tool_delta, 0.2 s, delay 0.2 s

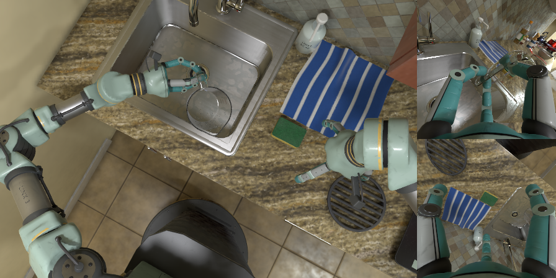R 267 729 70, 0 100 0, -88 0 47, 142, tips 0 -82 147, 71 41 147, -71 41 147. L -36 867 322, 94 21 26, 32 -78 -54, 29, tips 0 39 147, 7 -4 143, -18 -9 147. Camera 1042, -1 99 16, 100 1 0

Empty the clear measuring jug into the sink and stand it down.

R500500500500500500500 L423537557482475478497t500499500i487507492m506500498
